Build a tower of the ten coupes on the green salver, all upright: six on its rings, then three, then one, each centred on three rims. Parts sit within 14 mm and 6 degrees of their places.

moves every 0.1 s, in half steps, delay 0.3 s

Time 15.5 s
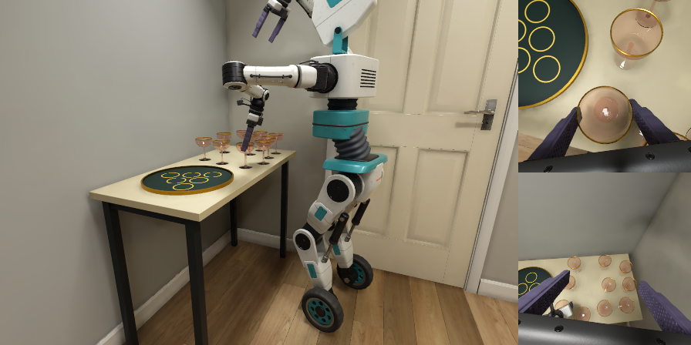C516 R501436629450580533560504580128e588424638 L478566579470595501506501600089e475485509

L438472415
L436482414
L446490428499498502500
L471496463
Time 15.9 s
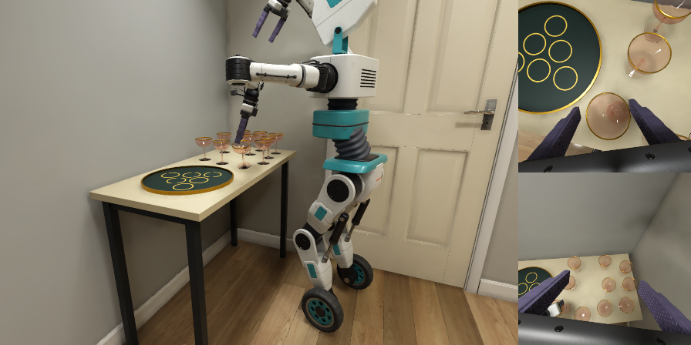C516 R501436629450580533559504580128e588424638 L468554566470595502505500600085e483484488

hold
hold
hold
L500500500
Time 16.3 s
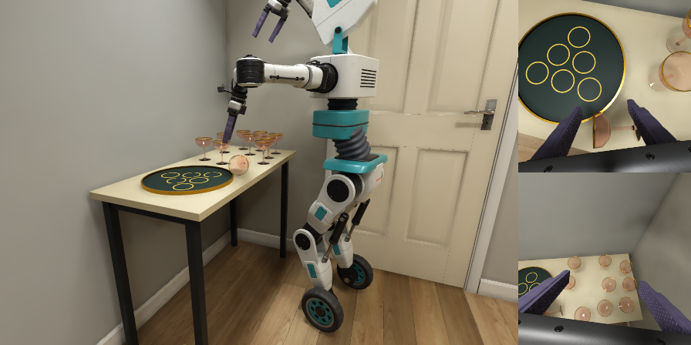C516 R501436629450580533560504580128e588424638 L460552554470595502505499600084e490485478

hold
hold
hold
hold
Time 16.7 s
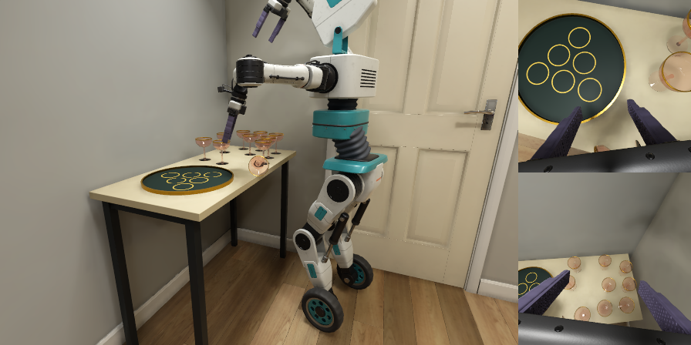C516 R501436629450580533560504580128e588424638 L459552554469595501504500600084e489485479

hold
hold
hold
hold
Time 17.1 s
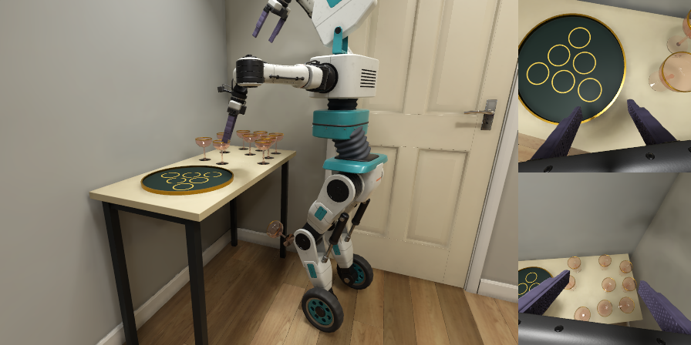C516 R501436629450580533560504580128e588424638 L459552554469595501504500600084e489485479

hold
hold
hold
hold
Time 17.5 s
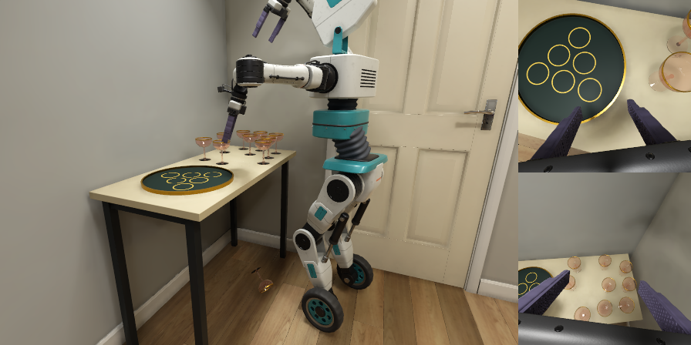C516 R501436629450580533560504580128e588424638 L459552554469595501504500600084e489485479

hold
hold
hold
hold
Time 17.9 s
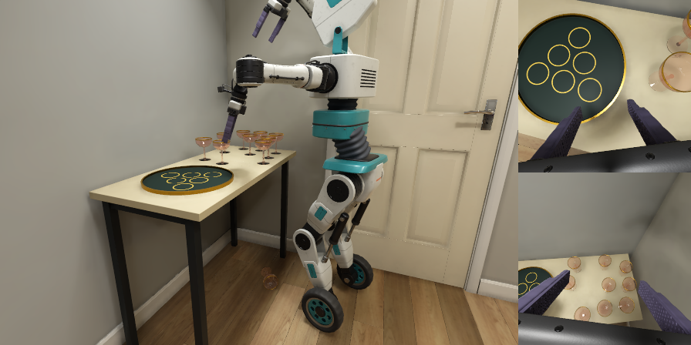C516 R501436629450580533560504580128e588424638 L459552554469595501504500600084e489485479

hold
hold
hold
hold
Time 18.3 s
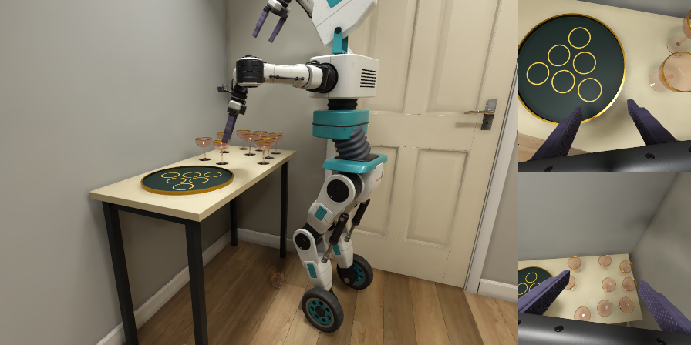C516 R501436629450580533560504580128e588424638 L459552554469595501504500600084e489485479

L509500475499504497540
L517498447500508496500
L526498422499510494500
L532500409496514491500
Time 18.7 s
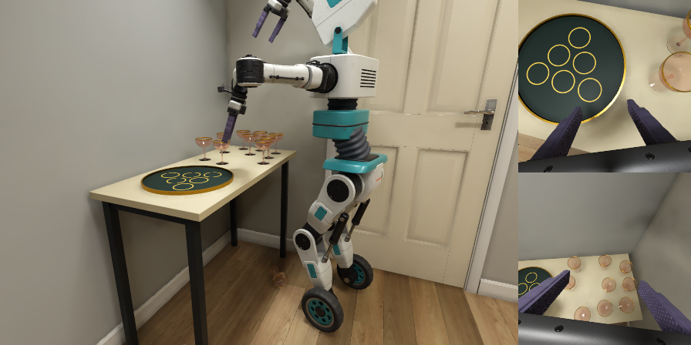C516 R501436629450580533560504580128e588424638 L459552554469595501504500600084e489485479

L536502402496518488500
L536502399496520488500e606526437
L536500399496520488500
L535500401494520487500
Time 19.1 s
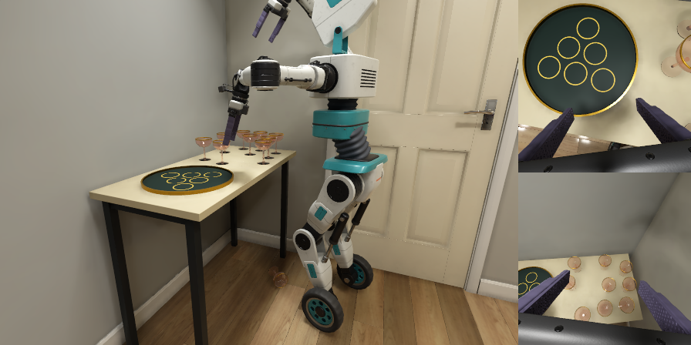C516 R501436629450580533559504580128e588424638 L466552536475597503515501599124e509489461

L536502399494522487500
L536502399494522487500e588512480
L534502398493520488500e579512488
L533504400495520490500e573502494
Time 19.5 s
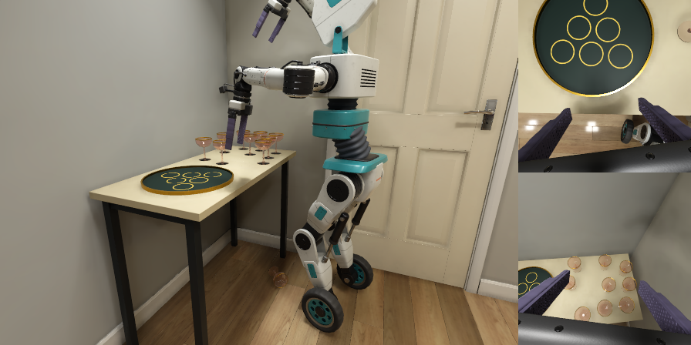C516 R501436629450580533560504580128e588424639 L473552517484599504528501596124e527493453

L535510401496520488500e569498496
L534518403495516490500e562496499
L529532417495512492500e551498502
L522542436496510495500e538502503
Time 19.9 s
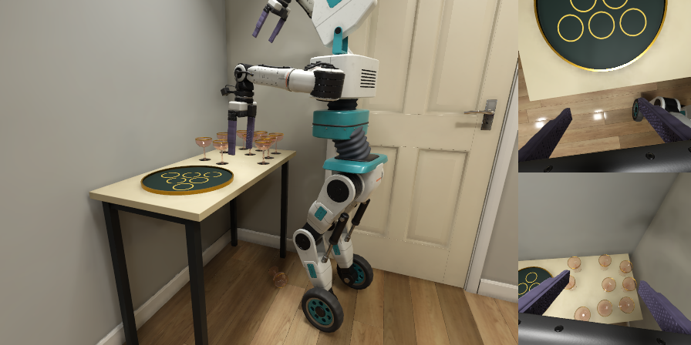C516 R501436629451580533560504580128e588424638 L480552494493600502543501590124e546495450

L512542463e519504503
L504536486498502499500e506506502
L499520497
hold
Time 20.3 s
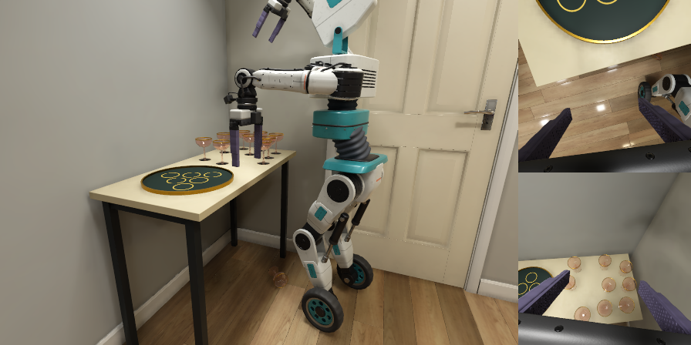C516 R501436629450580533560504580128e588424638 L487559476499600501552500585124e558495450

hold
hold
hold
hold
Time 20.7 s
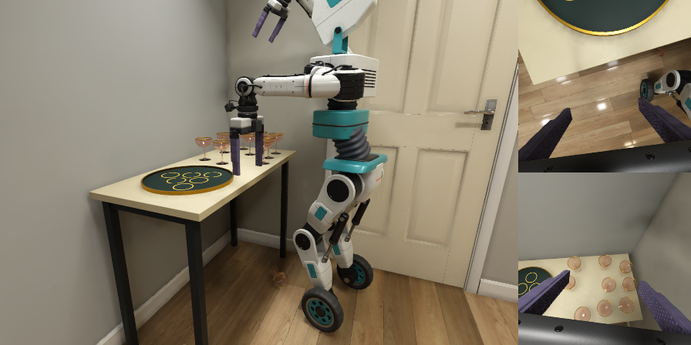C516 R501436629450580533560504580128e588424638 L487564474500600500553500585124e559496450

L498498499498502499500
L495492497497506501500
L491486492494512501500
L486478489491518499500e479474496
L479470489487524499500e470464495
L472464492484532499500e463458495
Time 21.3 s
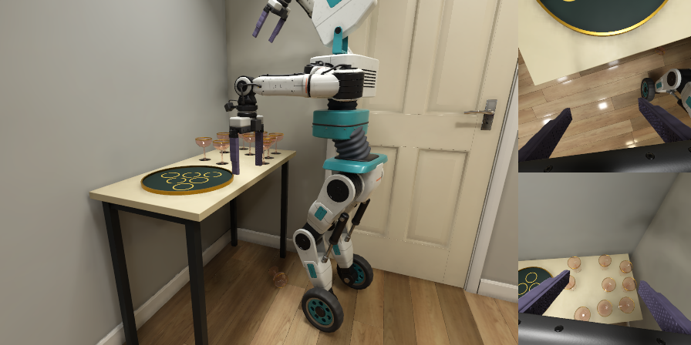C516 R501436629450580533560504580128e588424638 L486563474500600499556501583124e557495450

L467458496482540498500e455456500
L462456504482546495500e447452502
L453454515482552495500e440454505
L443456530482560495500e433456509
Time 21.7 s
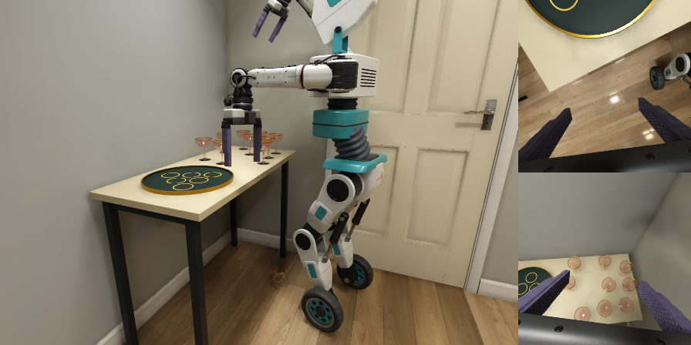C516 R501436629450580533560504580128e588424639 L482557471499599490569508572124e552488449

L434460551483570494500e421458516
L427466577484580495500e411470524
L424472604488588497500e406482532
L426482631492592497500e403496538
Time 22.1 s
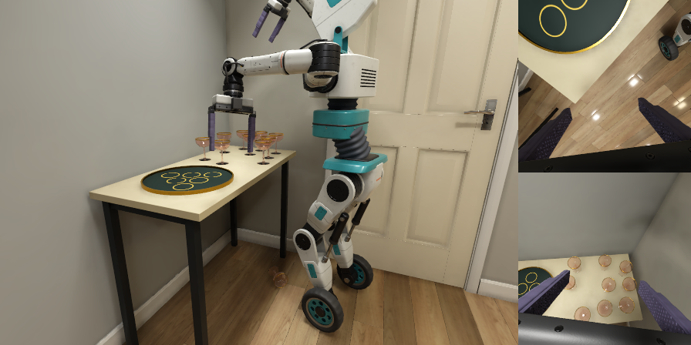C516 R501436629450580533560504580128e588424638 L470545476495597476594513530124e533476452

L435492653497596501500e407510542
L449498669503596502500e413522547
L465502677508596503500e419540548
L483504679511594505500e430554550
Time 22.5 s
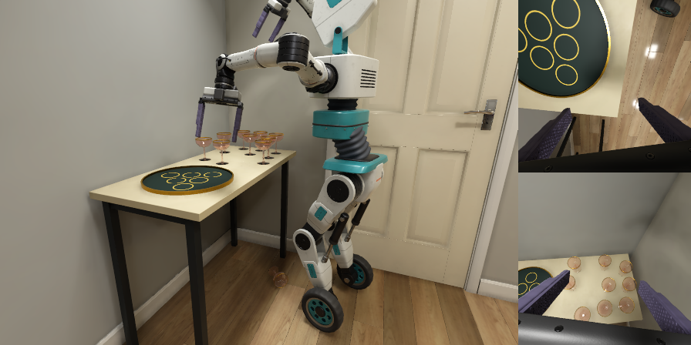C516 R501436629450580533560504580128e588424638 L454540502480595476592510463124e512475461

L501502674515588507500e441558548
Re499500497 L514502663519580507500e455566545
L523496650523574508500e468572539
L528494634525568509500e479580536
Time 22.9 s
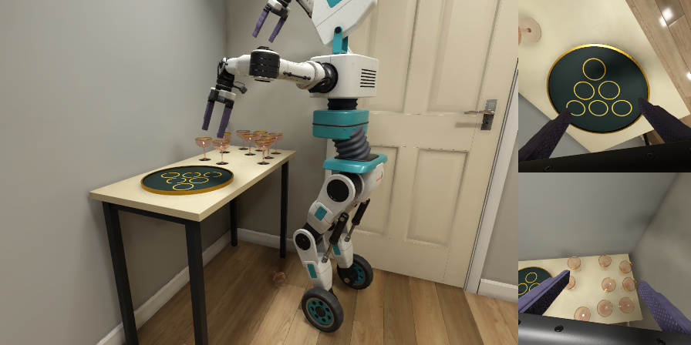C516 R501436629450580533560504580128e588424638 L448541540469595501544515411124e495486472

L525486613526558512500e490580534
L524486593526548512500e502576527
L519484574526538512500e509572523
L514484556523530512500e514566519
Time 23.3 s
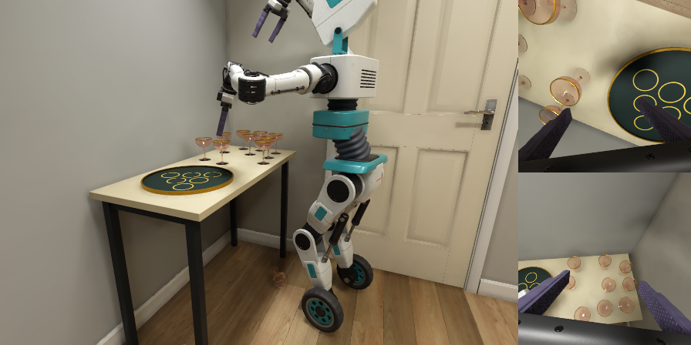C516 R501436629451580533560504580128e588424638 L453540569472592529497529404124e490500479

L507486540521524511500e520562517
L503488528520518510500e522556514
L500490519515514510500e521546511
L498492511511510509500e518536509
